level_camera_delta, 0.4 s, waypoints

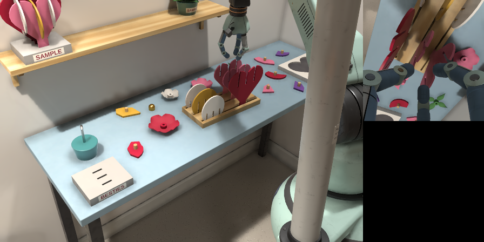R 195 569 1193, 1 100 0, -58 0 82, 30, tips 0 -23 147, 20 12 146, -20 11 146. Base. Camera 1545, 0 59 81, 100 -1 0

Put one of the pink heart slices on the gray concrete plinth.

R504570493500501500501t500500500i500500500m500500500 B500500500
